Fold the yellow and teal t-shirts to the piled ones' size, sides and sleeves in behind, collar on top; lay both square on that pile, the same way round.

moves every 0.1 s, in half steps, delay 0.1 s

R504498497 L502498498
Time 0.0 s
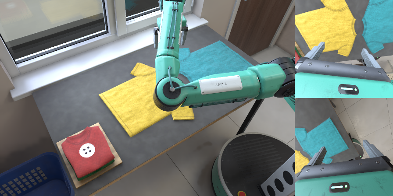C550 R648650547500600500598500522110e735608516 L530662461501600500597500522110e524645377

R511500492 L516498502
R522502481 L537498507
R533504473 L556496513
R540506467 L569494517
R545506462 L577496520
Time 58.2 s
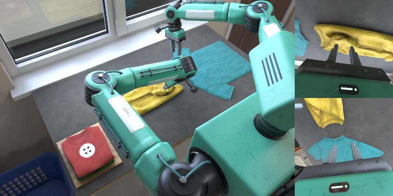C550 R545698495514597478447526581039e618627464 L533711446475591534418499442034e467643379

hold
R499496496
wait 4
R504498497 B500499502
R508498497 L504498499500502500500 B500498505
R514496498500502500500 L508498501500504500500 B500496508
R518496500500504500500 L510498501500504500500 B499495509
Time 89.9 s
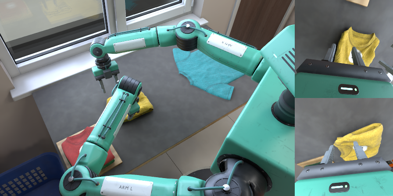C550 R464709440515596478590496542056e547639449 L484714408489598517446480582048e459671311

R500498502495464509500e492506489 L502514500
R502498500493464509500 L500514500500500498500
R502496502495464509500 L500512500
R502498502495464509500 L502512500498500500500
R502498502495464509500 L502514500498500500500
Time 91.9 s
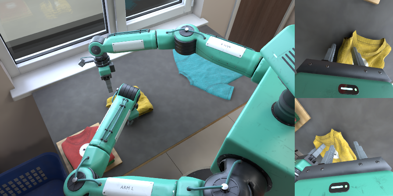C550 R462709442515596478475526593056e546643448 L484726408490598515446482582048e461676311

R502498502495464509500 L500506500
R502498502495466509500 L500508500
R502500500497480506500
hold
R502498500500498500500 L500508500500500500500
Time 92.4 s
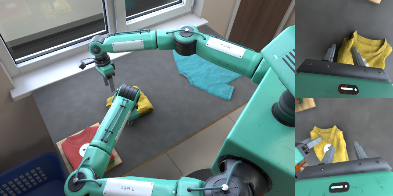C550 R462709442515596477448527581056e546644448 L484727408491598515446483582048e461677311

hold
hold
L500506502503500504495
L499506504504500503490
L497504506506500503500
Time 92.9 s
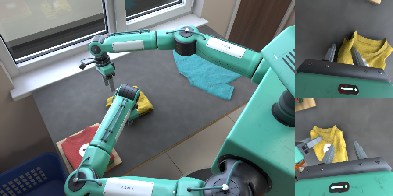C550 R462709442515596477447527580056e546644448 L484727408491599514446483582044e461677312

L495504507507500505494
L495504509509500505500
L497504508509500505490
L495504509509500507490
L497504506509500507497
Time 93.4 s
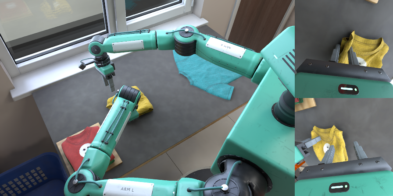C550 R462709442515596477447527580056e546644448 L483727410488597519446478581025e461677310

L497504506511500507500
L497504506513500508494
L495504509513500508500
L497504506513500508495
L497504508515500510500
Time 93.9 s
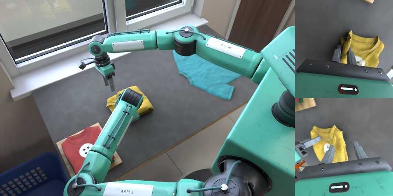C550 R462708442515596477447527580056e546644448 L482727411482594528448467579017e461678308

L499504506520500514493e502508482
L497506506524500515493
L499504504524500515500
L499504504515500510500
L499506504
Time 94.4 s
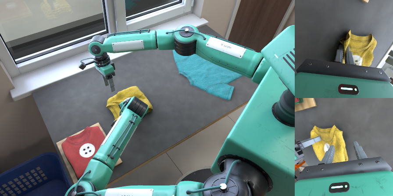C550 R462708442515596477447527580056e546644448 L482726412472585544453448571007e461681302

hold
hold
hold
R507506491504502501500
R514514480507502505500
R515518478509500507500
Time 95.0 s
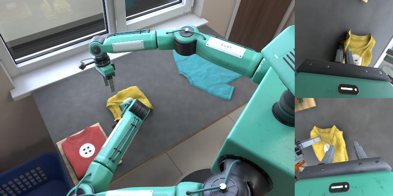C550 R462709442515597478447526581056e547643448 L482726412470584546454445570007e461681301

R515518478509500507500
R513518476509500505500
R514518480507500505500
R508520487505500505500
R505522493e500504500
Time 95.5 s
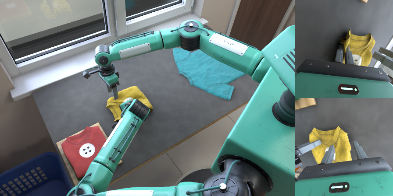C550 R466714435509599486446517583056e552642455 L482726412470584546454445570007e461681301

R503524496502500502500
R504524497
R504524499502500500500
R504524499
R502520498502500502500
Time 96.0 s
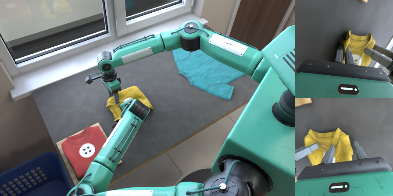C550 R467721434508599489446514583056e552644455 L482726412470584546454445570007e461681301

R502514498
R502512500
R502512500
R502512500
R502512500
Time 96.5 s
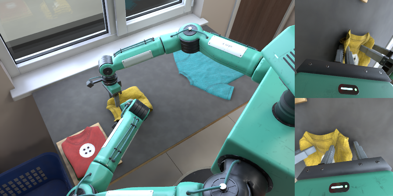C550 R467725434507599490446513583056e552647455 L482726412470584546454445570007e461681301

R502508500
hold
hold
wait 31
R502506500498500498494
R504506497496500499500
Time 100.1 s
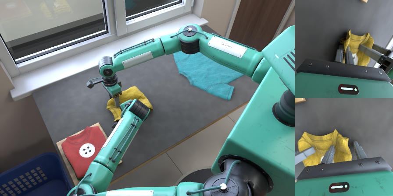C550 R467726434507599490446512583056e551647455 L482726412470584546454445570007e461681301

R505506495496500499491
R507506491496500497500
R507504491496500497493
R509506489494500497500
R507504491494500497490
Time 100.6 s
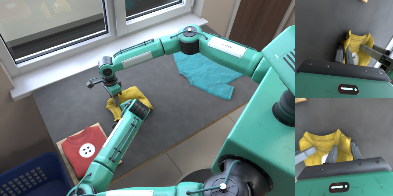C550 R467726433508599488446515583038e551648454 L482726412470584546454445570007e461681301

R509506489491500495490
R507504491491500495497
R507504491491500495500
R507504491491500495493
R507506491491498493500
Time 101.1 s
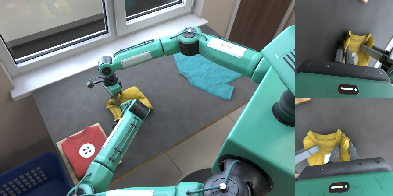C550 R468726432511598482447521582026e551649454 L482726412470584546454445570007e461681301

R507504491489498493497
R507506491489500493500
R507506493487500494494
R507506493485500490500
R505506493485500490493
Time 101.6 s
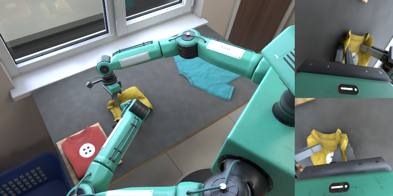C550 R469726430517595474448531580013e550652452 L482726412470584546454445570007e461681301

R507506491480500488493
R507504493480500486500
R505506495485500490500
hold
hold
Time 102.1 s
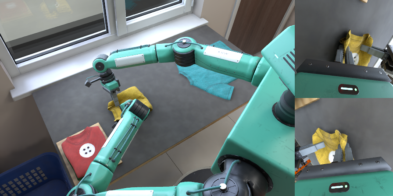C550 R470726430526588460452548574007e546658446 L482726412470584546454445570007e461681301

hold
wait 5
R505500495498500500500 L501500504500500502500
R505492495496500503500e503494508 L501494504499500504500
R506486497494500503500e503490508 L503488504499500506500
R508478501494500503500 L506482501499500506500
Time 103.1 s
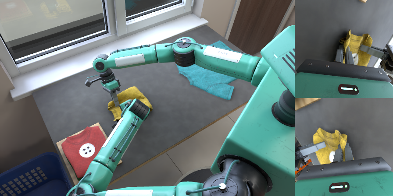C550 R470726429526587459452549573007e547657447 L481726412469584546455445570007e461681302

R508474501493500507500 L508474503497500508500
R508470503491500511500 L509468505493500511500e498478531
R511468507491500511500 L509468505491500511500e498476534
R511468505493500511500 L511468505491500511500e498478534
R508468503494500513500 L508468503494498513500
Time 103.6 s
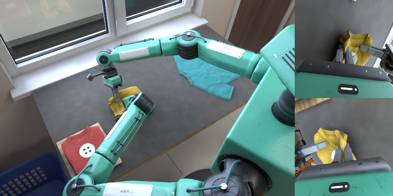C550 R471719430520586453449550570007e552653455 L483720413463583542460445573007e461677307

R509468505492500513500 L509468505494500513500
R511468505491500511500 L509470505491500511500
R510470503491500509500 L509470505493500511500
R506480501495500507500 L506480501497500508500
hold
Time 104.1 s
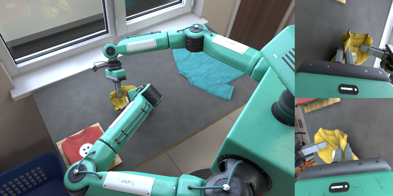C550 R473711431511584447443549566007e560651463 L485712415454581536465446576007e461672316

hold
hold
hold
hold
R506482501497502504500 L506484501497502504500
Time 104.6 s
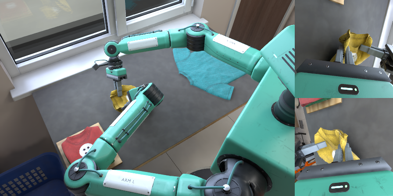C550 R474710432510584447443549566007e561651464 L485711415452580536466446577007e461672316

R512468502493502509500 L510468503493502509500e501478526
R515460504491502511500 L512460502493502511500e499470526
R514460502491502509500 L512460502493504511500e501472526
R512460502493502509500 L512460502493504511500e504474528
R512460502493502509500 L510462501493502511500e503476526
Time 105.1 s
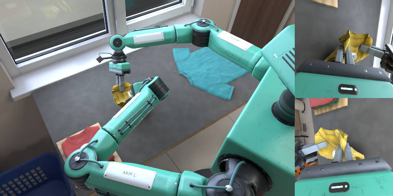C550 R476702433503581441440548564007e567650469 L487703415447578533472448581007e461667322

R514462502491502511500 L512462500493502511500e503476524
R514462502491502511500 L512462502493504511500e503474524
R512462502491504509500 L512462502493504511500e505472526
R512462502493504509500 L510462501495502511500
R512462502493502511500 L510462501495502511500
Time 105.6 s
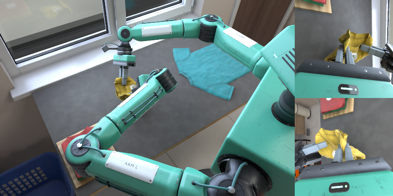C550 R479692434494576436438547562007e575648475 L490693416440574530480450584007e462659329

R512462500493502511500e522492513 L510462501493504511500
R509464493493508507500 L503462492495510509500
R506464485497514504500 L495464480499514504500
R503464477499516504500 L492466473499516504500
R503464477497516504500 L492466473499516504500e481472462
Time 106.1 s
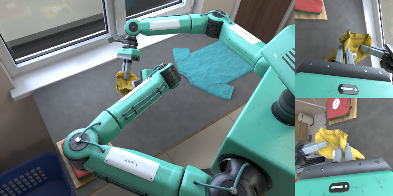C550 R482683432483572433439546565007e583646480 L490684414437571532490452587007e461653330

R503466479497516504500 L493466475499516504500
R504466481497516504500 L493466475499518504500
R503464479499516504500 L493466475499518504500
R503466479499516504500e515480506 L491466475499516504500
R503466477499516504500e517476506 L491464477499516504500
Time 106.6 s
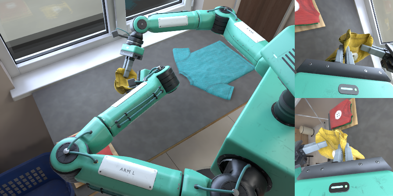C550 R482674427470570435448545573007e589642483 L488675408440569541506453588007e457646319

R503468477498516502500 L491468475499516504500
R500476470498516502500 L486478468498518502500
R493486461498518502500 L479486460500520502500
R490492457500520500500 L476492455500520500500
R490494455500522500500 L476494455500522500500e491500404
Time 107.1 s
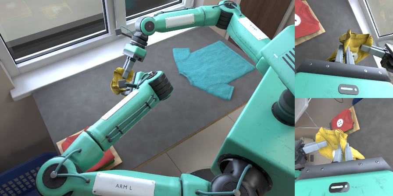C550 R482668419458568440459545579007e592637484 L484669399446568550523455586007e454643304

R492492457500522500500 L476492455500522500500
R492492457500520500500 L476492455500520500500
R492492457500520500500 L476492457500520500500
R490492457498520500500e480456484 L476494459500522500500
R492492457498520500500e477450481 L476492459502522500500
